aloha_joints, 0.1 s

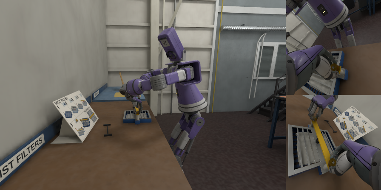R joints 100 63 -104 126 53 -42 35, 412 -135 103, -1 0 -100, 74 67 -1, 24, tips 13 27 124, 24 66 125, 5 66 125, -11 44 55. L joints 99 40 -97 85 121 -84 -104, 418 136 103, -1 -1 -100, 81 59 -1, 23, tips 15 -28 124, 24 -66 125, 6 -67 125, -10 -43 56. Torso joints 486. Base. Camera 481 1252 465, -9 -98 -19, -100 10 0
[1.728, 0.690, -1.689, 1.480, 2.108, -1.461, -1.821, 0.24, 0.015, -0.028, 0.124, 0.024, -0.066, 0.125, 0.006, -0.067, 0.125, -0.010, -0.043, 0.056, 1.746, 1.095, -1.823, 2.197, 0.918, -0.736, 0.614, 0.25, 0.013, 0.027, 0.124, 0.024, 0.066, 0.125, 0.005, 0.066, 0.125, -0.011, 0.044, 0.055, 0.486, 0.000, 0.000, 0.000]

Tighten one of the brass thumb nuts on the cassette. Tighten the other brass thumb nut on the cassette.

[1.768, 0.557, -1.748, 1.405, 2.058, -1.645, -2.120, 0.09, 0.016, -0.058, 0.112, 0.022, -0.051, 0.120, 0.006, -0.052, 0.119, -0.010, -0.043, 0.056, 1.580, 1.039, -1.672, 2.300, 0.599, -1.094, 1.179, 0.09, 0.020, 0.055, 0.114, 0.021, 0.052, 0.121, 0.005, 0.052, 0.120, -0.011, 0.044, 0.055, 0.486, 0.000, 0.000, 0.000]
